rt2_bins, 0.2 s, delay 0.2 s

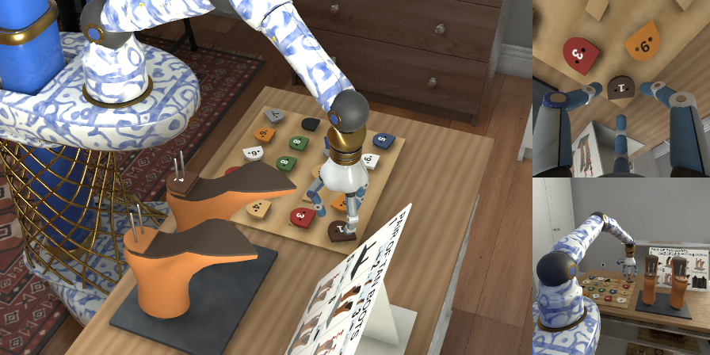R 655 -157 66, 0 0 -100, 100 8 0, 62, tips 0 -39 147, 33 19 147, -34 20 147. Base. Camera 900 -1192 1100, -27 70 -66, 94 35 -2

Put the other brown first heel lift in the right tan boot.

0 128 128 128 128 128 128 0 128 119 126 134 132 126 121 132 126 128 128 128
